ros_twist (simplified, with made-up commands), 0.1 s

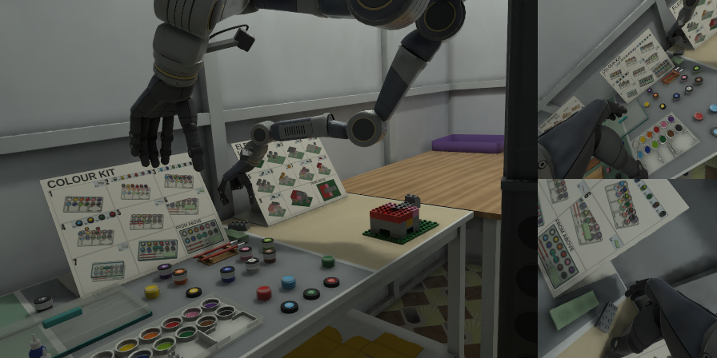R 667 -138 97, 1 -10 -100, 98 19 -1, 76, tips 14 1 124, 23 92 125, 6 92 125, -10 41 66, -21 39 59. L 363 400 330, 0 0 -100, -95 30 0, 96, tips 15 12 123, 21 -106 124, 4 -106 125, -13 -107 122, -28 -104 102. Base. Camera -95 856 422, 53 -82 -21, -85 -52 -9

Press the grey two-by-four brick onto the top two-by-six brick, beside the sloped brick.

right_twist: {linear: {x: 0.008, y: 0.003, z: -0.118}, angular: {x: 0.00, y: 0.00, z: 0.00}}
right_gripper: {position: 0.075}
right_thumb: {thumb_x: 0.000, thumb_y: 0.000, thumb_z: 0.000}
right_index: {index_x: 0.000, index_y: 0.000, index_z: 0.000}
right_middle: {middle_x: 0.000, middle_y: 0.000, middle_z: 0.000}
right_ring: {ring_x: 0.000, ring_y: 0.000, ring_z: 0.000}
right_little: {little_x: 0.000, little_y: 0.000, little_z: 0.000}
left_twist: {linear: {x: 0.000, y: 0.000, z: 0.000}, angular: {x: 0.00, y: 0.00, z: 0.00}}
left_gripper: {position: 0.096}
left_thumb: {thumb_x: 0.000, thumb_y: 0.000, thumb_z: 0.000}
left_index: {index_x: 0.000, index_y: 0.000, index_z: 0.000}
left_middle: {middle_x: 0.000, middle_y: 0.000, middle_z: 0.000}
left_ring: {ring_x: 0.000, ring_y: 0.000, ring_z: 0.000}
left_little: {little_x: 0.000, little_y: 0.000, little_z: 0.000}
cmd_vel: {linear: {x: 0.000, y: 0.000}, angular: {z: 0.00}}
